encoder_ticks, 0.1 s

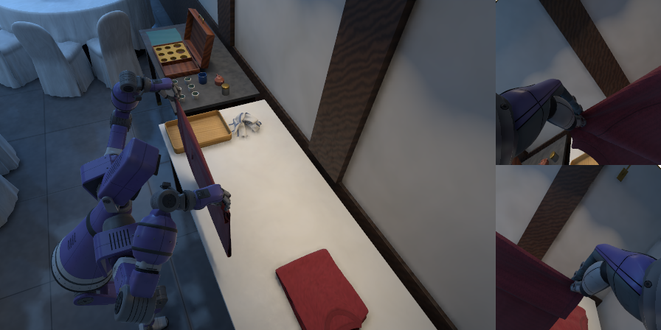R joints 26 119 59 116 93 -74 52, 438 -239 511, 47 0 -88, 88 0 47, 0, tips 16 37 125, 22 51 126, 9 53 126, -12 47 122. L joints 133 72 -33 105 78 -99 24, 440 376 509, 47 0 -88, -88 1 -47, 0, tips 16 -38 125, 21 -53 126, 7 -53 126, -13 -48 122. Torso joints 380. Base. Camera 236 -838 1416, 29 60 -75, 92 -39 4
2342,3397,2716,3373,3109,1203,2640,0,16,37,125,22,51,126,9,53,126,-12,47,122,3558,2869,1672,3243,2937,921,2325,0,16,-38,125,21,-53,126,7,-53,126,-13,-48,122,380,0,0,2048

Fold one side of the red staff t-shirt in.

2361,3406,2727,3352,3127,1190,2625,0,21,81,100,18,24,112,5,39,118,-12,47,122,3597,2844,1678,3220,2929,887,2315,0,21,-83,99,18,-26,112,5,-38,118,-12,-47,122,380,0,0,2048
